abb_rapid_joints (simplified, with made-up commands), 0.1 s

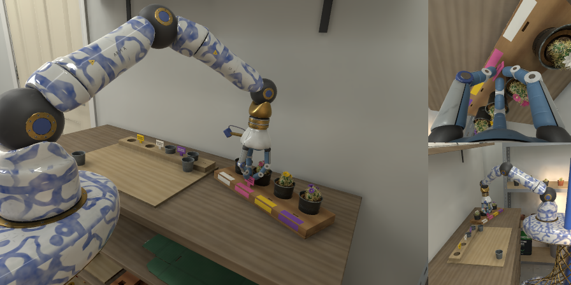R joints 4 53 -34 79 31 61 -24, 550 -228 70, -6 2 -100, 93 -35 -6, 14, tips 0 -15 146, 13 7 146, -13 8 146. Torso joints 593. Base. Camera -167 -523 435, 81 49 -33, 53 -84 5
MoveAbsJ [4.3,53.5,-34.2,79.1,30.7,60.6,-23.6], v10, fine, tool0;
g_MoveTo 13.8;
Set_thumb [0.0,-15.1,146.5];
Set_index [12.7,7.2,146.1];
Set_middle [-12.9,7.7,146.2];
Set_torso [593.5];
Set_base [0.0,0.0,0.0];

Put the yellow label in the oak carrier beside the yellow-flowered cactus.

MoveAbsJ [1.8,51.3,-35.1,80.1,30.2,61.8,-22.2], v150, fine, tool0;
g_MoveTo 17.6;
Set_thumb [0.0,-17.1,146.5];
Set_index [14.7,8.2,146.1];
Set_middle [-14.8,8.7,146.2];
Set_base [0.0,0.1,0.0];
